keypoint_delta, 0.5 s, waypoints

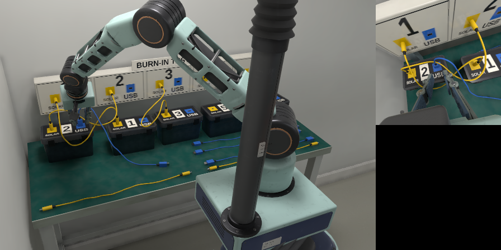R -352 629 1052, -18 85 50, 94 -1 35, 30. Camera 795, 2 52 85, 100 -4 0

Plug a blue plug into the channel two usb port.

R526465439518524457518523457
